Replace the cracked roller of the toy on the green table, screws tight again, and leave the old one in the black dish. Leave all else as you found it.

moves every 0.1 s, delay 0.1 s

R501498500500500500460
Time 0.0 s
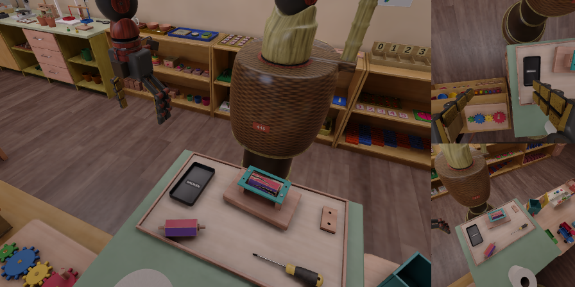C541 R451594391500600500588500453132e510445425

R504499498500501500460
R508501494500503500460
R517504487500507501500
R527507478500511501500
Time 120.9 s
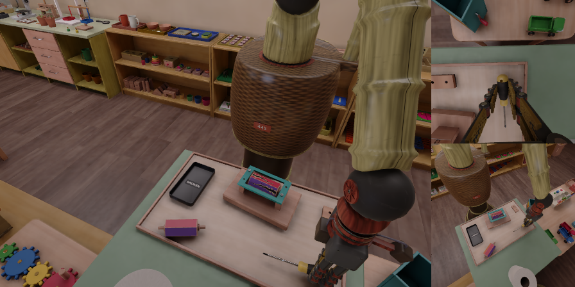C541 R560638306502600499460500408025e558488374

R520464523490505477500e484480539
R518470525489505476500
R516475526488505476500
R514478526488506477500e487500537
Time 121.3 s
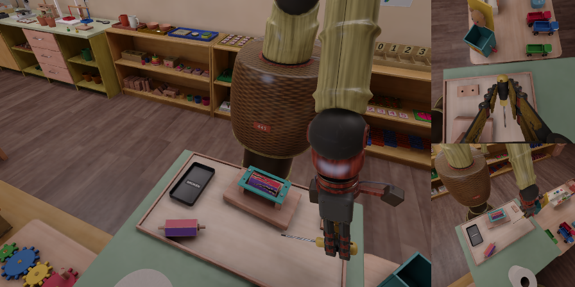C541 R568623315531594484453500412026e553477392

R512482527488505479500e488501527
R504496520491503484500e487506510
R495509514495502491500
R488510511501501500500
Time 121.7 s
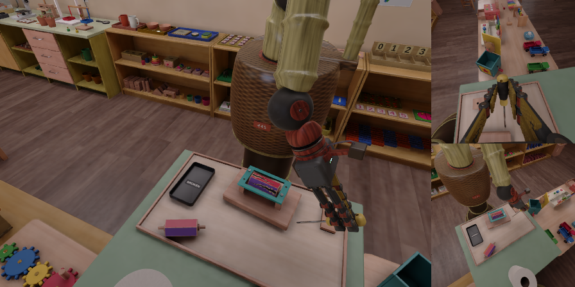C541 R572617325553578467447500415026e548477405

R484500512505500508500
R483490512508499514500
R484487513511499516506
R484487511511500517500
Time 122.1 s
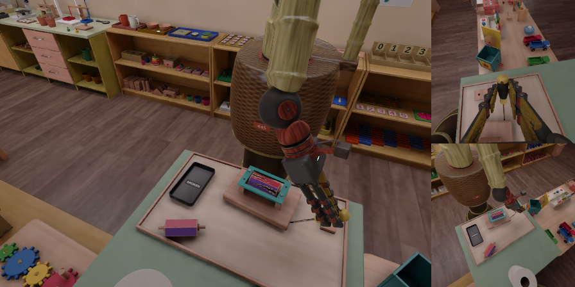C541 R566619329548583471447500415026e547474405

R484489510511500517506
R484490511511500517500
R484491511511500517500
R484493511511500517500
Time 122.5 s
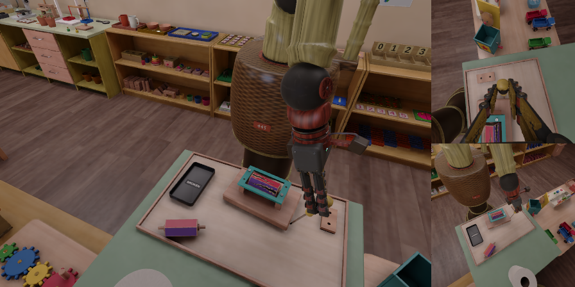C541 R559615333527595484447501415025e550461401

R485495511510499516500
R488497509508499514500
R491497506506500510490
R495497504504500506500
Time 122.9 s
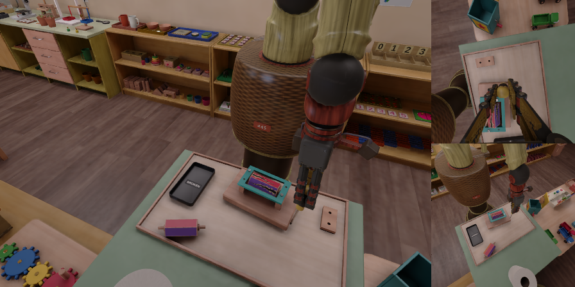C541 R554613337506600497447501415025e554455394

hold
R499498501
R499498501500500501500
hold
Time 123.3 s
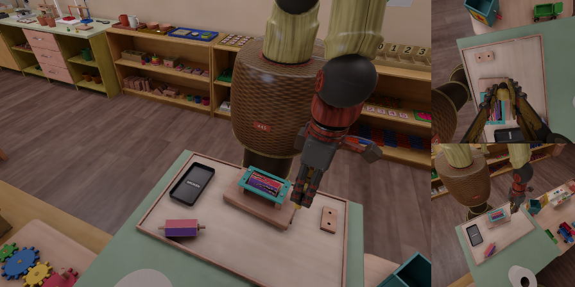C541 R552613338501600500447501415025e555455393

hold
hold
hold
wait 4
R501492501
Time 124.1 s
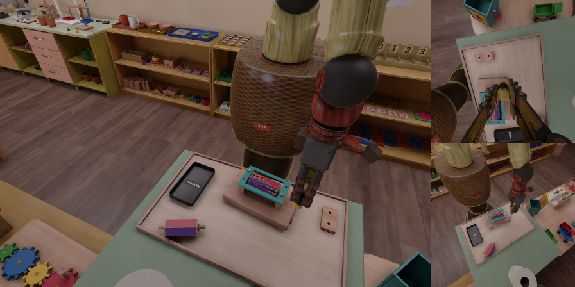C541 R552613338501600500447501415024e555455393

R501483501500502501500
R498470505500513501500
R494462511500527500500
R490458517500538500500
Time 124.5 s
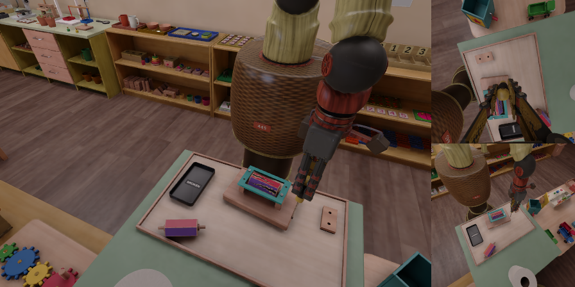C541 R552605338500600500437500422024e556451397

R487461520500543500500
R486476524501540500500
R486492525501532500500
R491500516501519500500
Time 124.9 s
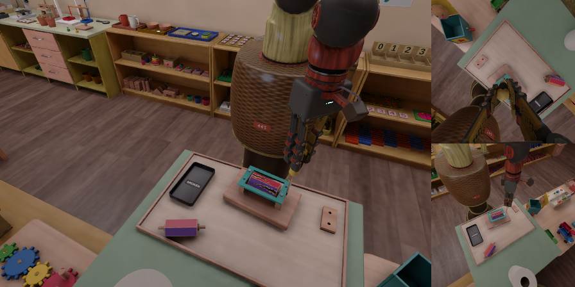C541 R547592347500600500405500469024e554441411

R496500506
hold
hold
hold
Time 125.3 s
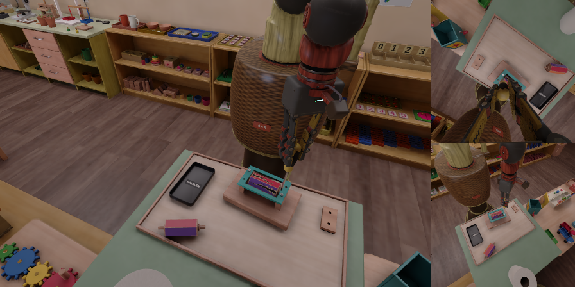C541 R545593349500600501402500479024e554441413

hold
hold
hold
R500501500
R500503498499500500500
